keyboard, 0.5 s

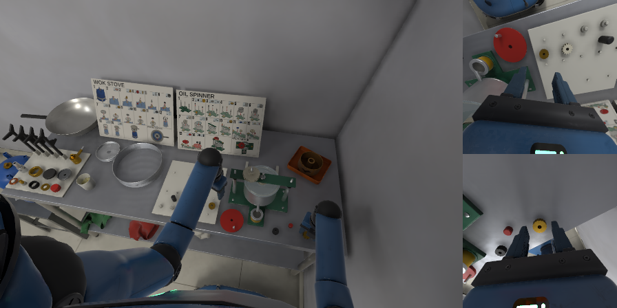R 307 917 272, 0 100 0, 84 0 -54, 46. L -67 813 403, 0 100 -1, -82 0 57, 54. Base. Camera 951, 0 81 58, 100 0 0

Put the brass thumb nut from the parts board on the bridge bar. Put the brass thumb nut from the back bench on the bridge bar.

L> a16 f83 s7 q21
